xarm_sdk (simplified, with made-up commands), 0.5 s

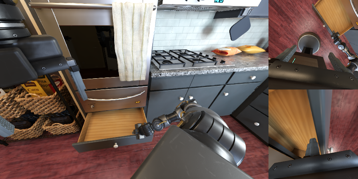R 407 -341 445, 55 12 -82, -74 53 -42, 0. L 316 -28 1073, 0 0 -100, 0 -100 0, 110. Camera 113 -61 1208, 58 -56 -59, -70 -72 0
right.set_servo_cartesian([407.3, -340.8, 445.1, -153.2, 22.7, -114.8])
right.set_gripper_position(0)
left.set_servo_cartesian([315.6, -27.6, 1073.4, -180.0, 0.0, 0.0])
left.set_gripper_position(850)

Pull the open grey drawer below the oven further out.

right.set_servo_cartesian([359.4, -305.2, 443.8, -155.4, 23.0, -115.4])
left.set_servo_cartesian([315.2, -27.3, 1073.4, -180.0, 0.0, 0.0])
